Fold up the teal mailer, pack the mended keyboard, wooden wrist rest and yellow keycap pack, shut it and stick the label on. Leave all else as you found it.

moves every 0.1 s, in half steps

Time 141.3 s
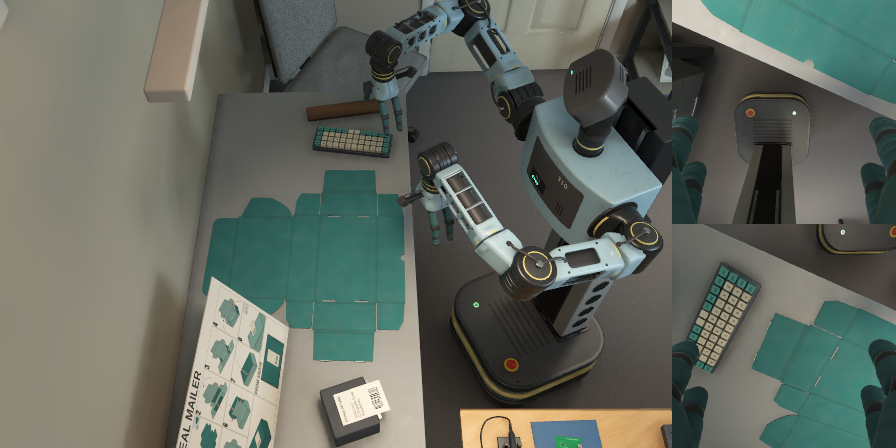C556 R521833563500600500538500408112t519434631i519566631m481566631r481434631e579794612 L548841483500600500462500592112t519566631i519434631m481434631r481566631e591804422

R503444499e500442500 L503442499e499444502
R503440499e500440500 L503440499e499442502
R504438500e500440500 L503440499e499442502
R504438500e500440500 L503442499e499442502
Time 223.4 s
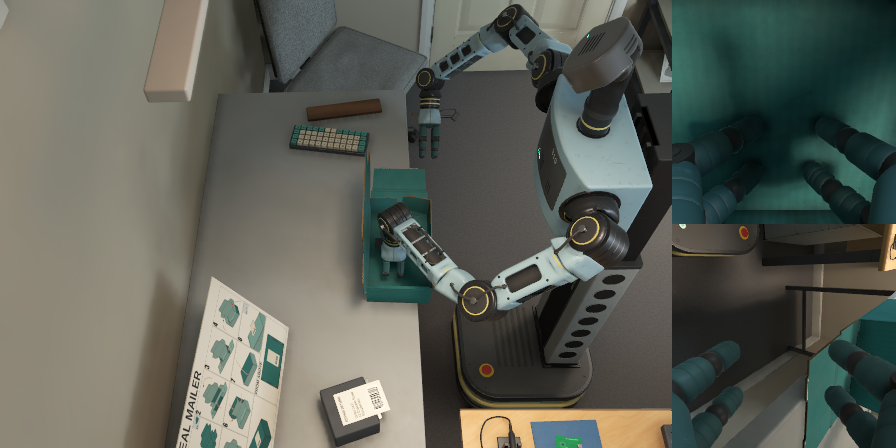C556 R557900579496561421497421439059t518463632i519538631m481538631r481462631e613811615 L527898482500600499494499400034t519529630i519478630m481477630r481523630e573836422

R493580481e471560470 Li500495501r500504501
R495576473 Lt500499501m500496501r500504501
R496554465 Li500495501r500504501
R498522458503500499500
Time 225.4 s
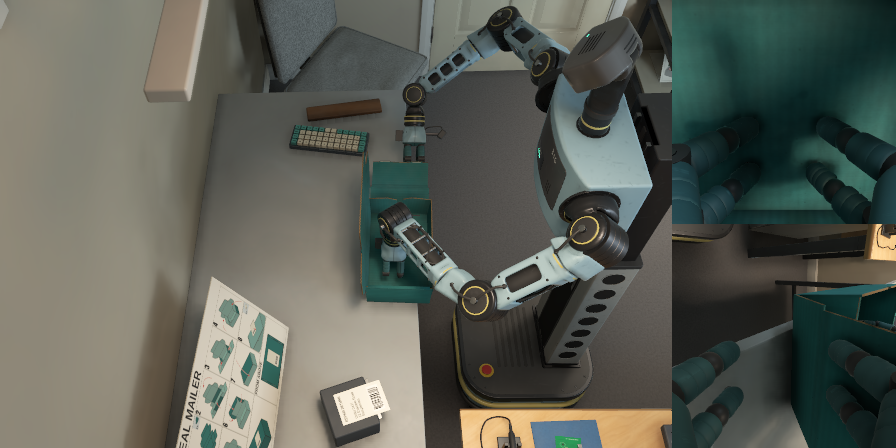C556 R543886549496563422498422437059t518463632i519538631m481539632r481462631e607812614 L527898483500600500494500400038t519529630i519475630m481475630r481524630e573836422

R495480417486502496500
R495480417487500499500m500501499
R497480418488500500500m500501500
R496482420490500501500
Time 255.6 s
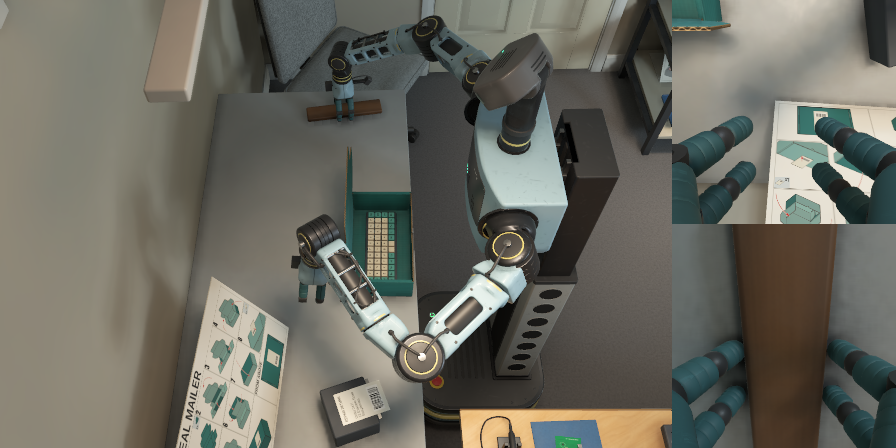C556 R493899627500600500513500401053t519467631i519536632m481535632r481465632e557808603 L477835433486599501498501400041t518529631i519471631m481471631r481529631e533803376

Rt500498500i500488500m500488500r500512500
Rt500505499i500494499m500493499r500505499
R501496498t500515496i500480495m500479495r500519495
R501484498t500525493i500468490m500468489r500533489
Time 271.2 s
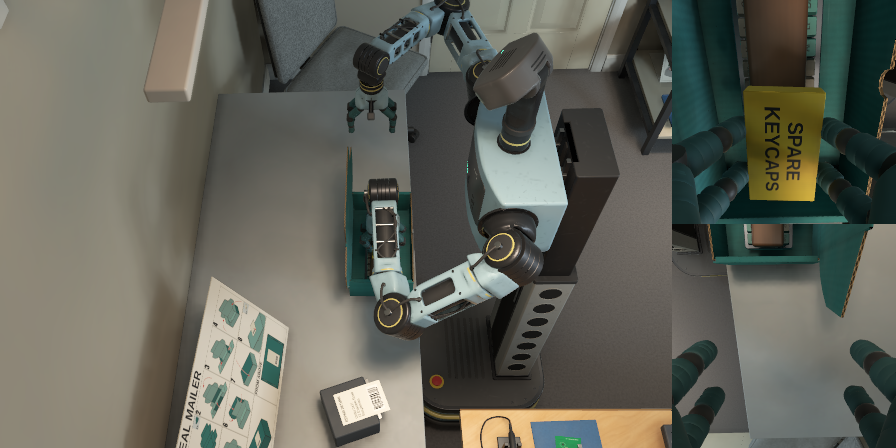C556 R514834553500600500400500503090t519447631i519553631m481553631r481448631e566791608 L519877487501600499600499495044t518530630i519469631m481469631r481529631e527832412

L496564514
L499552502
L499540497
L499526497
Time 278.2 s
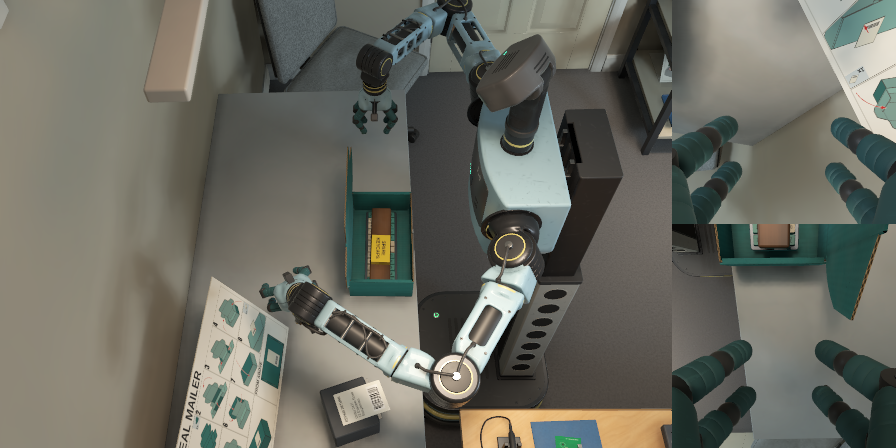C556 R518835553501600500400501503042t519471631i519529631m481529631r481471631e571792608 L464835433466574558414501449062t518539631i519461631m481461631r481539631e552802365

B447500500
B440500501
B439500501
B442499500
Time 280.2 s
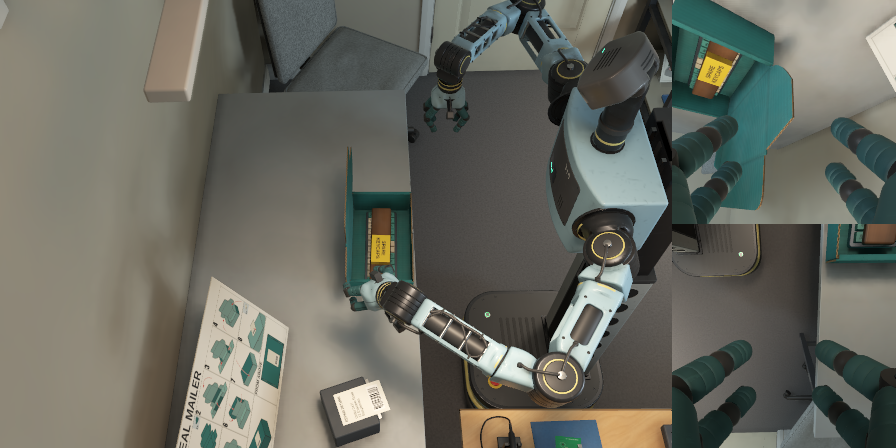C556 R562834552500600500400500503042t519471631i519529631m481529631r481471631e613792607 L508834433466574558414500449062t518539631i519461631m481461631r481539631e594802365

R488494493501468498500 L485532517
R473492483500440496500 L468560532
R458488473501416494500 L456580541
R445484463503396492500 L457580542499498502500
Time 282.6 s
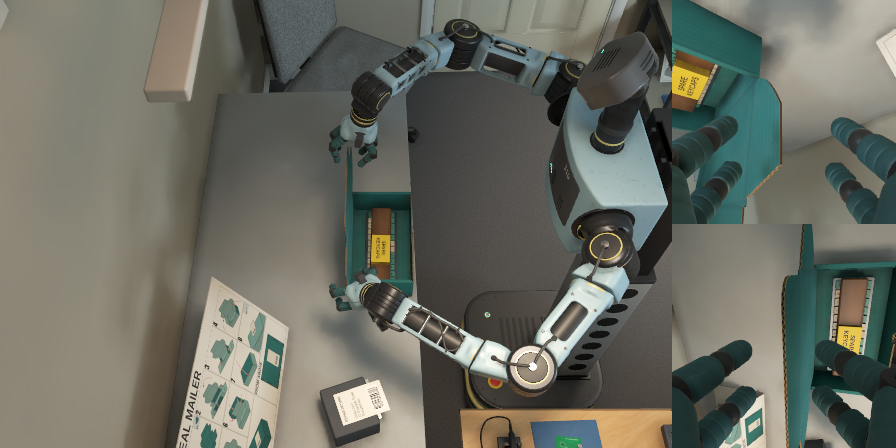C556 R500815512476597502597524496042t519471631i519529631m481529631r481471631e567778564 L499850441465574557414500448062t518539631i519461631m481461631r481539631e586809373

hold
hold
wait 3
R504498505 L502498504
hold
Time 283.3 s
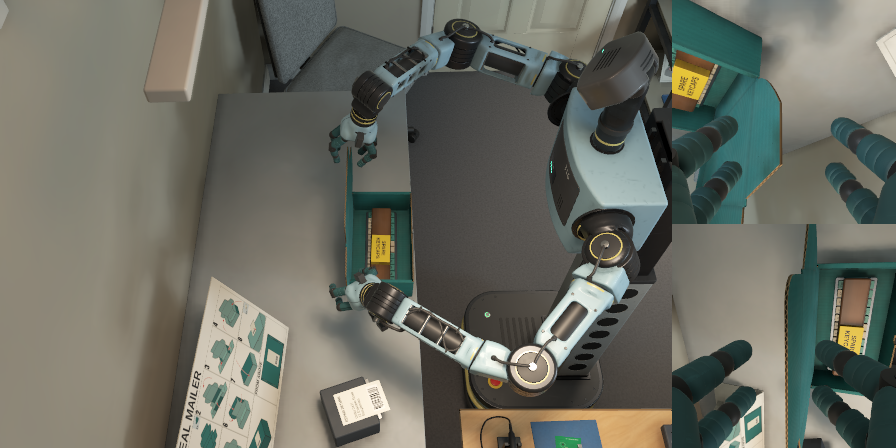C556 R500815512475597501597525497042t519471631i519529631m481529631r481471631e567778564 L499850441465574557414500448062t518539631i519461631m481461631r481539631e586809373

hold
hold
L502498501
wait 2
R503508499t500505500i500495500m500495500r500505500 Lt500488500i500512500m500512500r500488500
R503520499
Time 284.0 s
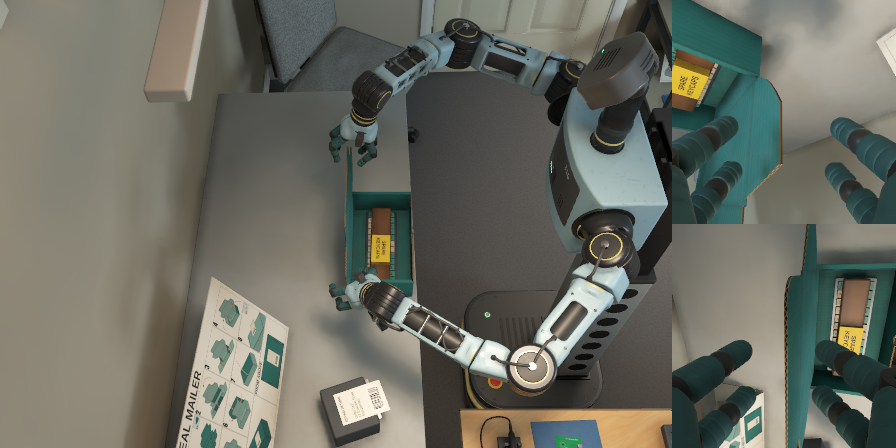C556 R500815512475597501597525497040t519472631i519528631m481528631r481472631e567778564 L499850441465574557414500448058t518537631i519463631m481462631r481537631e586809373

R503538499t500505500m500495500r500505500 Lt500489500i500511500m500511500r500489500
R502550501498500499500t500505500i500495500m500495500r500505500 Lt500496500i500507499m500507499r500493499
R502556501t500505500i500495500m500495500r500505500 Lt500498500i500503500m500503500r500497500
R502554501t500505500m500495500r500505500 Lt500494499i500510498m500510498r500491498
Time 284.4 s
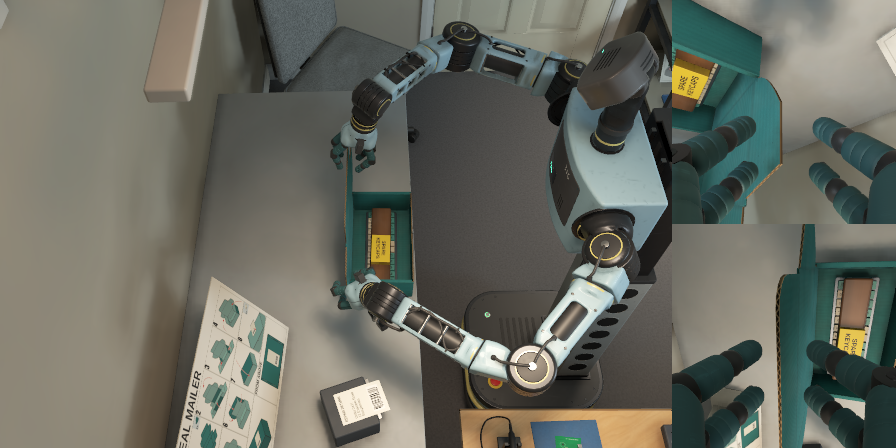C556 R500822512476597501597524497027t519479631i519522631m481522631r481478631e567782565 L499850441465574557414500448037t518527631i519474631m481474631r481526631e586809373

R503540502500500500500t500505500i500495500m500495500r500505500 Lt500499500i500501500m500502500r500499500
R504526500t500505500i500496500m500495500r500505500 Li500499500m500499500r500501500
Rt500505500i500496500m500495500r500505500
Rt500505500i500496500m500495500r500505500
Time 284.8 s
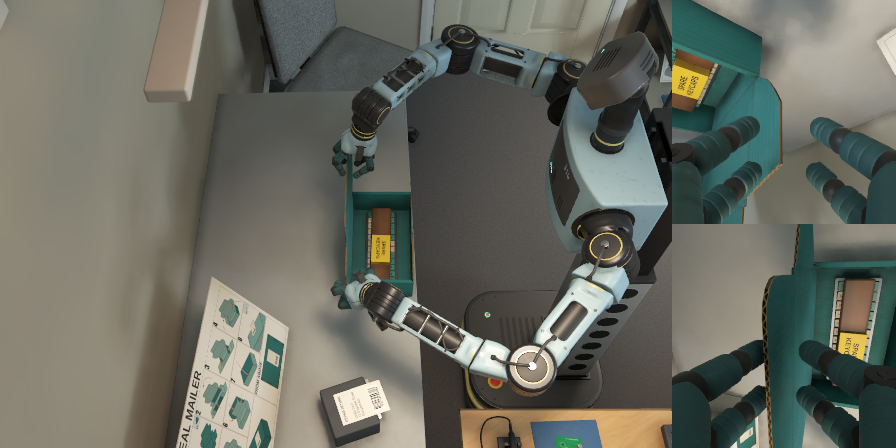C556 R500828512476597501597524497017t519485631i519517631m481516631r481484631e567784566 L499850441465574557414500448034t518525631i519475631m481475631r481525630e586809373

Rt500505500i500496500m500495500r500505500
R504500500501500503500t500505500i500496500m500495500r500505500
R512502500500500514500t500505500i500496500m500495500r500505500e509496520
R522504502501500529500t500506500i500496500m500495500r500505500
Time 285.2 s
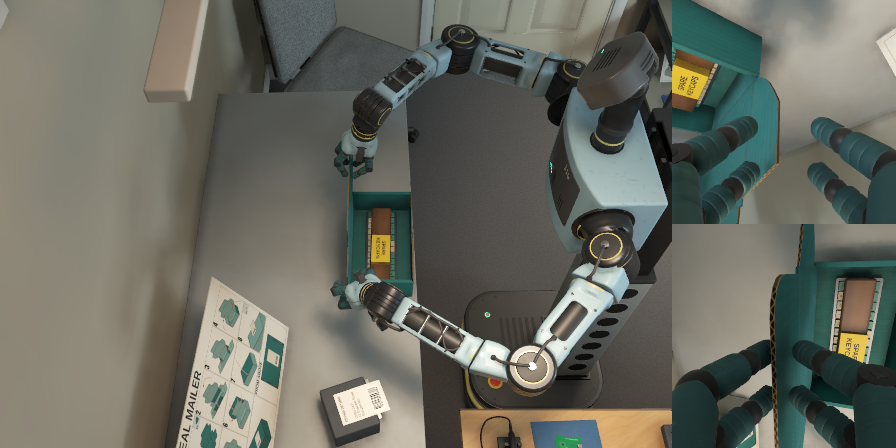C556 R500828512474597501596526497007t519490631i519513631m481511631r481489631e567784567 L499850441465574557414500448035t518526631i519475631m481474631r481526631e586809373

R537510502501500550500t500506500i500496500m500495500r500505500
R550518503503500570500t500500499i500496500m500499500r500505500
R556530502503500582500i500496500r500500499
R557542500501498588500i500498500m500500499r500500499
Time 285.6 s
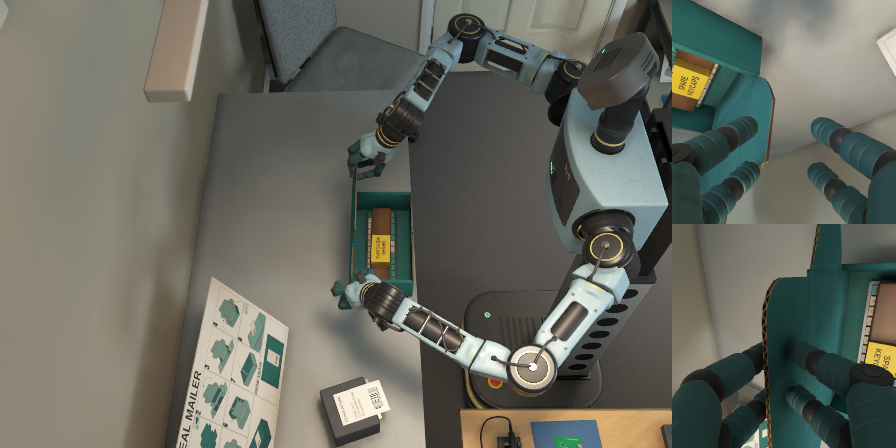C556 R505830512444583504583556498002t519491632i519509631m481509632r481491632e573785578 L499850441465574558414500448035t518526631i519474631m481474631r481526631e586809373

R549550497502498591500t500510497i500494497m500490496r500511495
R543558496501498593500t500517494i500486493m500482492r500521490
R531564496500498594500t500521491i500480489m500477488r500527485
R519574496500498594500i500481489m500478488r500526486
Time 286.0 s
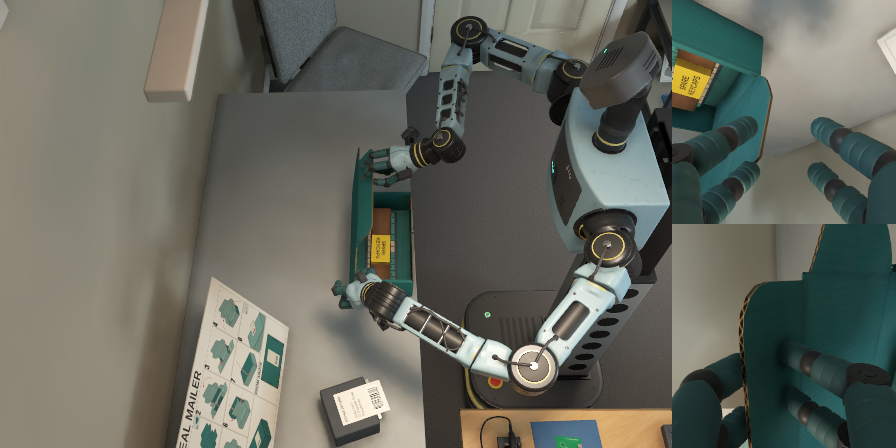C556 R511836512411546505546589499000t519491632i519504628m481504629r481490631e576794583 L500850441465574557414499448035t518526631i519474631m481474631r481526631e586809373

R504580498501498593500m500481489
R492584497502498591500e484600443
R488574497502496579500i500484491e485588437
R490558496502496565500e489572439
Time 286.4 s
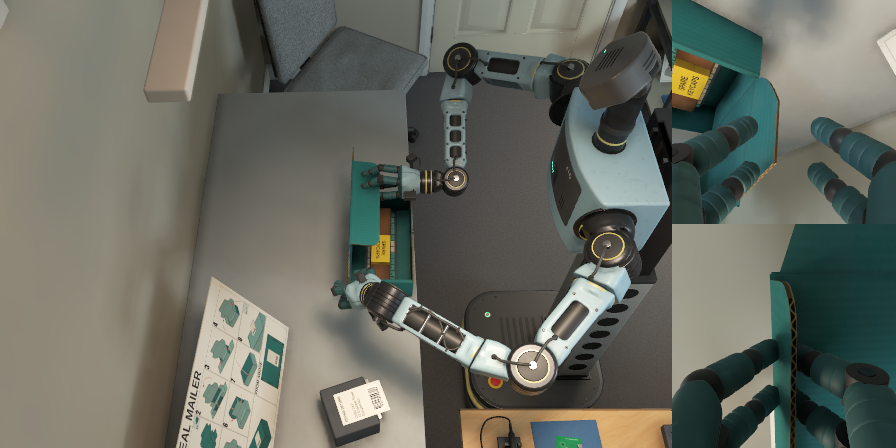C556 R510846512400499505499600500000t519491632i519505629m481505630r481491631e574809576 L499850441465574557414500448035t518526631i519474631m481474631r481526631e586809373

R496540495501496543500t499519490i500481488m500479487
hold
Ri500479487m500477486
hold
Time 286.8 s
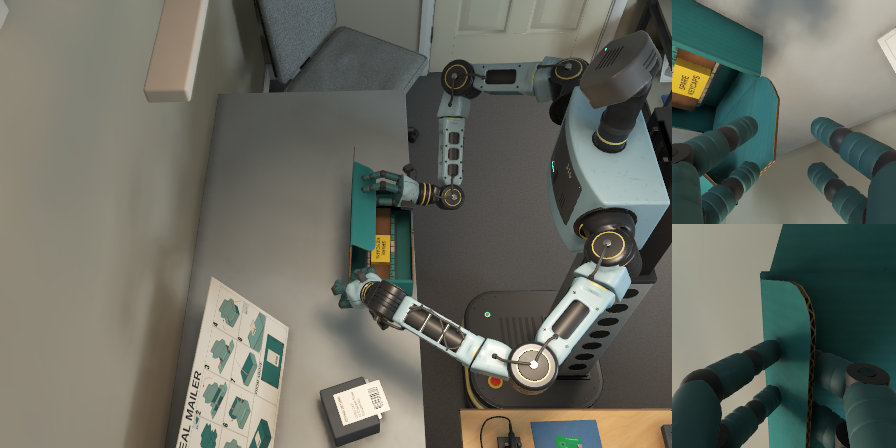C556 R509849512402478504478598501000t519491632i519506630m481506631r481491631e573815570 L500850442465574557414499448035t518526631i519474631m481474631r481526631e586809373

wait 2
Ri500480488m500478486
hold
L499500497
L498502496
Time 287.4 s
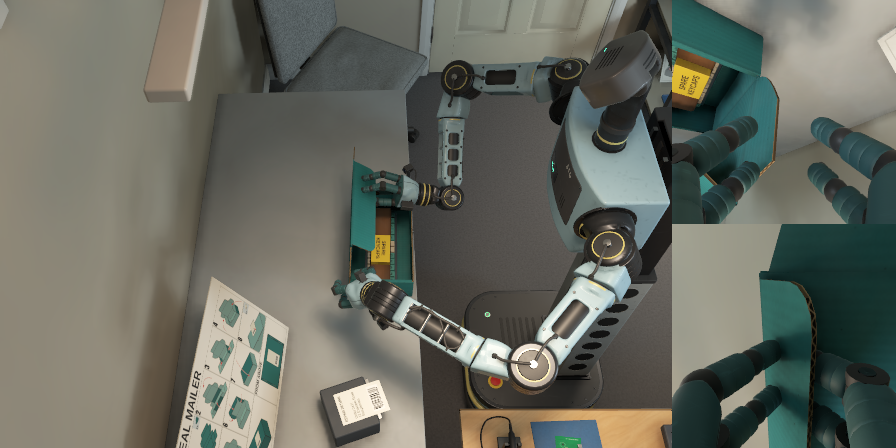C556 R509849512402478504478598501000t519491631i519506630m481506631r481491631e573815570 L499850442465574557414499448035t518526631i519474631m481474631r481526631e586809373

hold
L498502496
L499500497
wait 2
R500510496t500511495i500489494m500487493r500515493
R503508495t500501500i500499500m500499500r500501500
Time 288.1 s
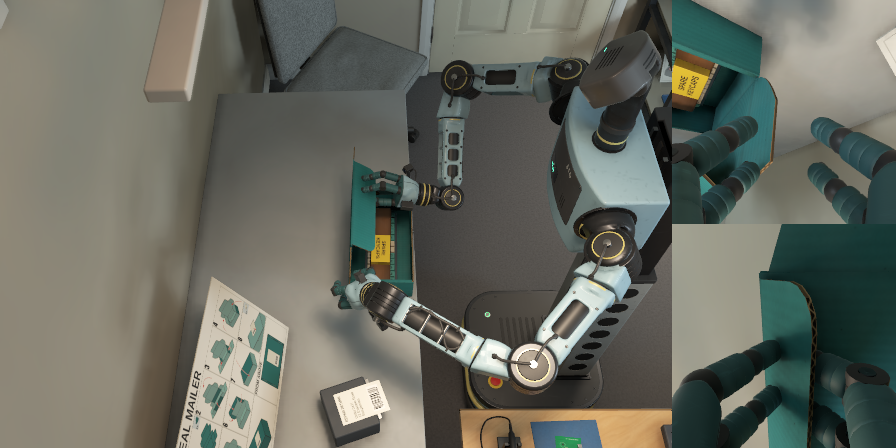C556 R509849512402478503478598501000t519491631i519506630m481506631r481491631e573815570 L499850441465574557414499448035t518526631i519474631m481474631r481526631e586809373

R508500495500500488500t500498500i500502500m500502500r500498500
R515488495499500478500t500497500i500504500m500504500r500496500
R532468499499500464500t500493499i500510500m500511500r500493499
R550454503500500455500t499484498i500517500m500519500r500484498
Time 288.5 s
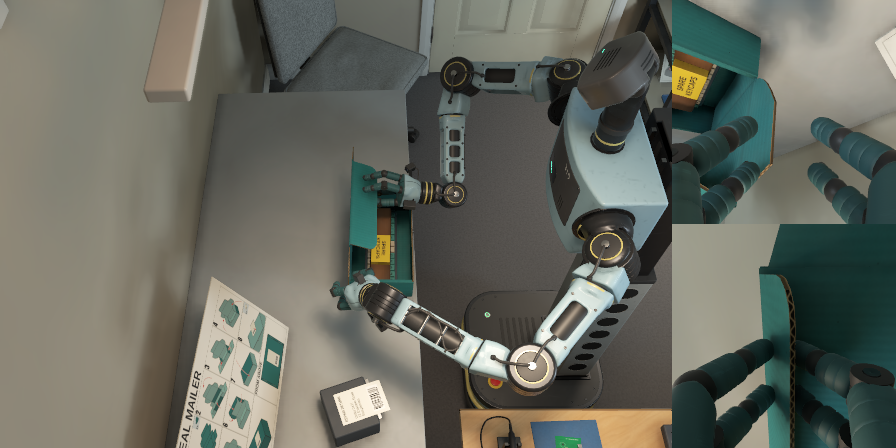C556 R511848511401487503487599500010t519485632i519511631m481510631r481485632e574813573 L499851441465574557414500448035t518526631i519474631m481474631r481526631e586809373

R570452509500500455500t499484498m500516500r500484498
R580456512498500458500t499489498i500510500r500486497
R575472523493500458500t500499500r500497500e528462553
R562490536488500452500t500503501r500503501
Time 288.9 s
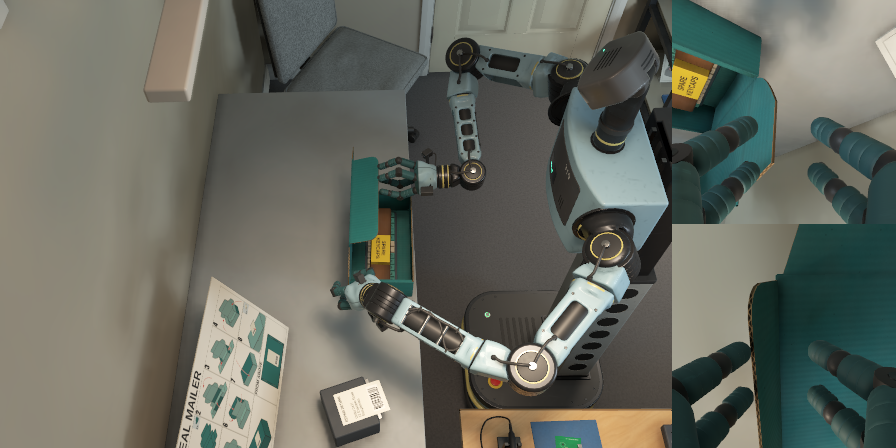C556 R522842513401512503512599499038t518470630i519525631m481526631r481469630e577806582 L499850441465574557414500448035t518526631i519474631m481474631r481526631e586809373

R536514556478502444500t500504500i500493499m500492498r500509500
R508532574468502435500t500502500i500501500m500500499r500503500
R484542586457504429500m500501500r500501500
R467540595450504426500
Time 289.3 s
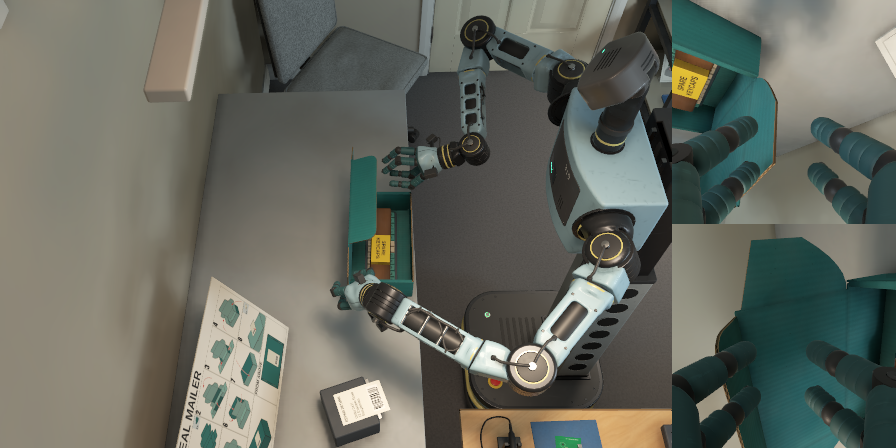C556 R525847523410543500543589485034t518474631i519524631m481524631r481475631e588800595 L499850441465574558414500448035t518526631i519474631m481474631r481526631e586809373

R457530603444504427500
R451518609437504430500
R449504612431506433500
R443490610426506437500
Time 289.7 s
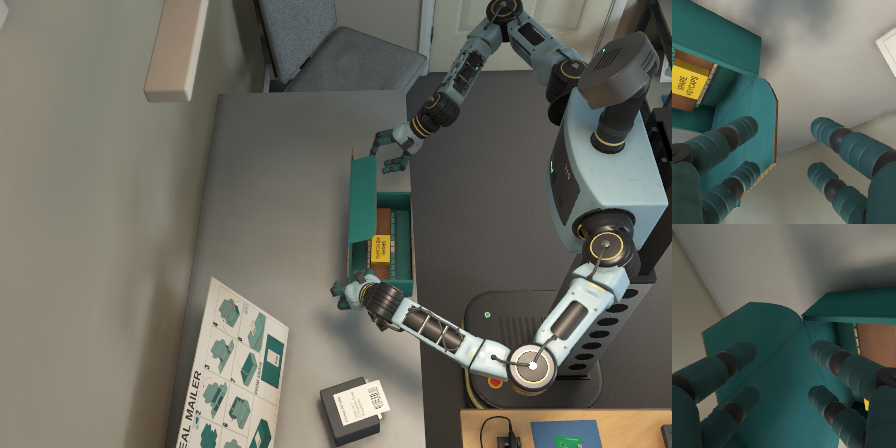C556 R518853540434573484572557461036t518474631i519526631m481526631r481474631e604793604 L499850441465574557414500448035t518526631i519474631m481474631r481526631e586809373

R433484595423506442500
R427482572424506448500
R429482543434506459500
R441486519448504470500
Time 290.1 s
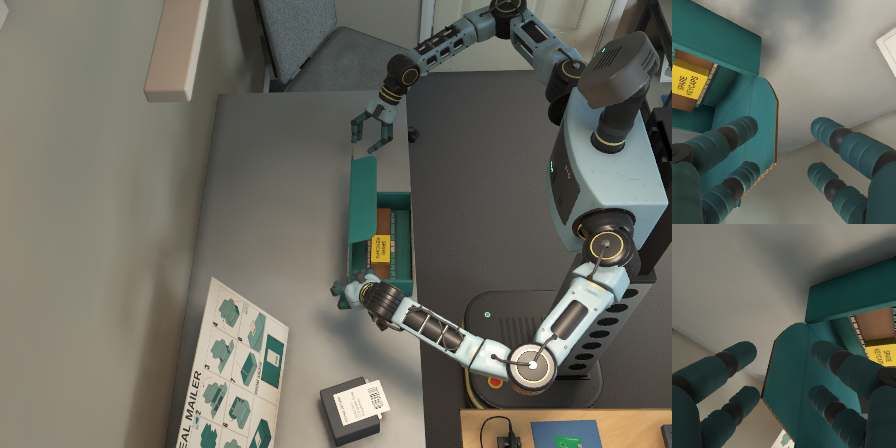C556 R508852553457579456582514444036t518474631i519526631m481526631r481474631e602792604 L499850441465574557414499448035t518526631i519474631m481474631r481526631e586809373

R464490505466502483500
hold
hold
R501498498
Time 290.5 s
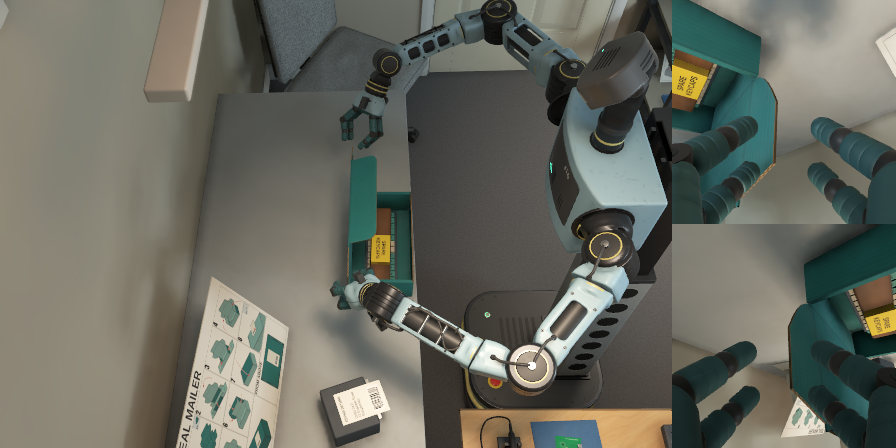C556 R503850553462574445582500443036t518474631i519526631m481526631r481474631e598794601 L499850441465574557414499448035t518526631i519474631m481474631r481526631e586809373

hold
hold
R502502489t500504500i500496500m500495500r500505500 L500502507t500496500i500504500m500505500r500496500
R501504479501500503500e489492495 L501504517
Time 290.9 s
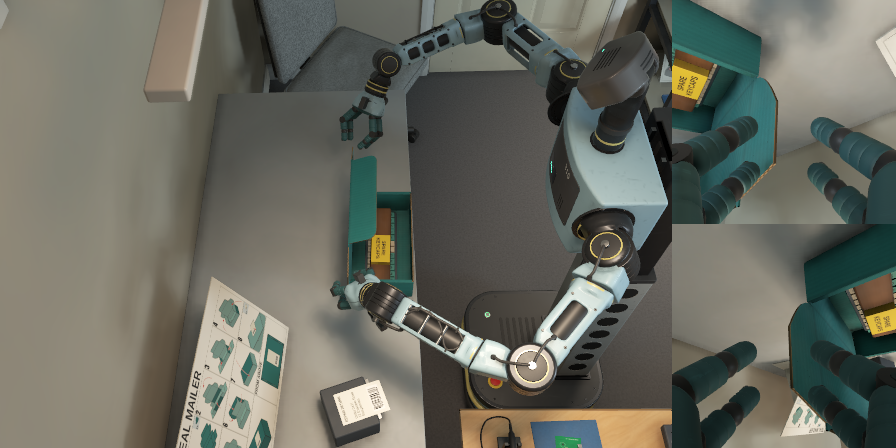C556 R503850553462574445582500442034t518475631i519525631m481525631r481475631e598794601 L499850441465574557414500448034t518525631i519475631m481475631r481525631e586809373

R498508461t500504500i500496500m500495500e485496490 L501508536499502502500t500496500i500504500
R497512448500502504500t500504500i500496500m500495500r500505500e477498488 L500510549500502504500t500496500i500504500m500505500r500496500
R495514445500502504500t500504500i500496500m500495500r500505500 L499512554t500496500i500504500m500504500
R495512447500502504500t500504500i500496500m500495500 L500510549500502504500t500496500i500504500m500504500r500496500
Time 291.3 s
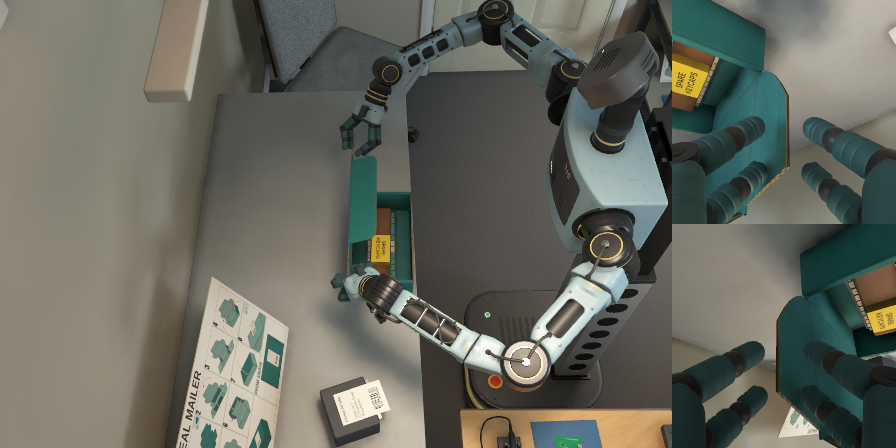C556 R502852546460574445582501442024t518480631i519520631m481519631r481481631e595793600 L498852448464574557414498449023t518520631i519480631m481481631r481520630e583811376

R497508463t500504500i500496500m500495500r500504500 L502506534501502503500t500496500i500504500m500504500
R500504477501502503500t500504500i500496500m500495500r500504500 L503504521t500496500i500504500m500504500r500496500
Rt500499500i500496500m500501500r500504500 Lt500501500i500504500m500499500
R505500492500504500500i500496500m500501500r500504500 L505500503500496500500i500504500r500497500
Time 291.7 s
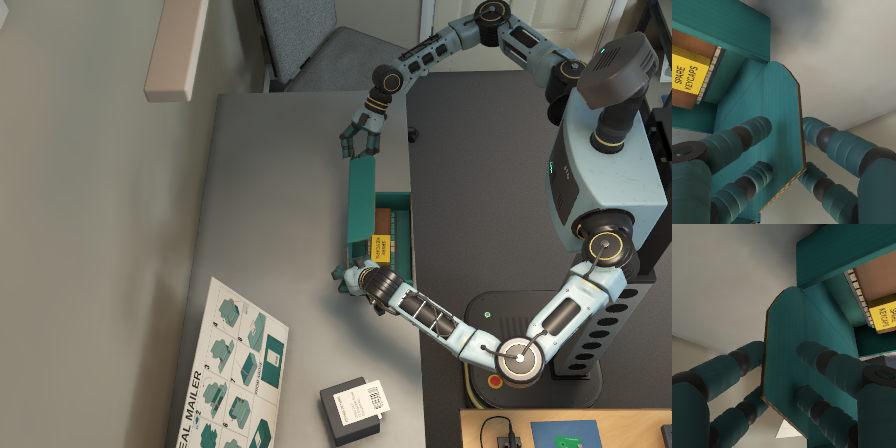C556 R502853542459573446581502441018t518482631i519516631m481515631r481485631e594793599 L498853452464573558414497450016t518517631i519484631m481484631r481517630e582812377

R513500494500518500500i500496500r500504500 L512500503500480500500i500504500m500498500r500497501
R521500492500536500500i500496500r500504500 L523500505500462500500i500504500r500497501
R535500486500556500500i500496500r500504500 L538500512502444501500i500502500r500496500
R543500477498568499500i500496500r500504500 L548500518502430501500i500498500r500495500
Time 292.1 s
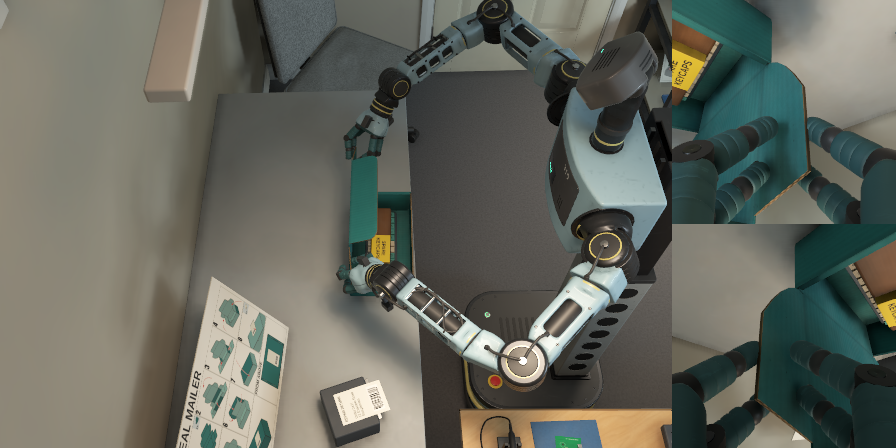C556 R504854541451574453571503430016t518479631i519511631m481517631r481490631e596791601 L500853453456574551423497437015t518520631i519489631m481482631r481513631e584811375

R546500468496580500500i500496501r500504501e510500506 L550500526504418500500r500495500e508508495
R541498457494588501500i500501501r500504501 L546500536504408500500t500499500r500495500e483528532
R532496449495594504500t500503499i500499499m500497499r500502499 L537498547506402501500r500495500
R522492443496596507500t500512496i500487493m500484494r500513493 L529496556505400503500i500501500m500501500
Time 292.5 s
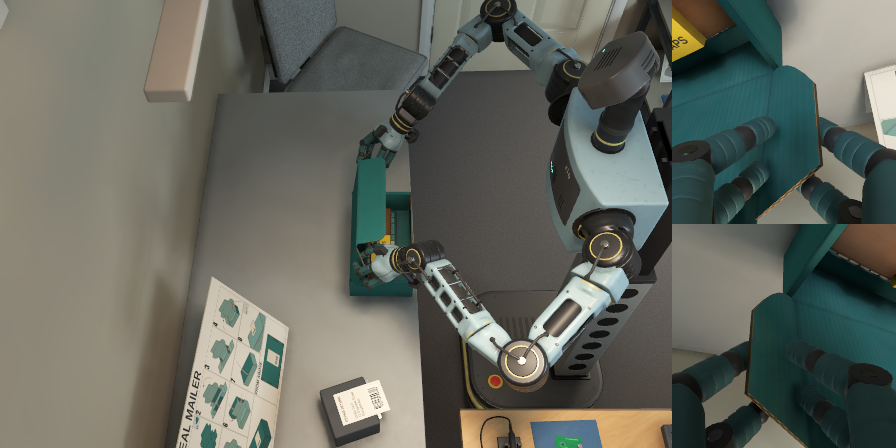C556 R510855536437575478535502406016t518477632i519509631m481516631r481494632e596792601 L507854457438574527458498409020t518522632i519486631m481482631r481508631e583814378

R512490439496588507500t500520492i500476486m500474487r500523485 L520494562505410503500t500489496i500513495m500514495r500488494
R505490435496572507500t500522491i500474483m500472484r500527481 L514492565505424503500t500481492i500524488m500525489r500479486
R503492443497550505500t500514494i500482488r500528480 L512494557502448504500t500478490i500528483m500529484r500472480
R505494454497528505500m500481489r500528481 L511496542502470504500t500487495i500519488m500521488r500469478
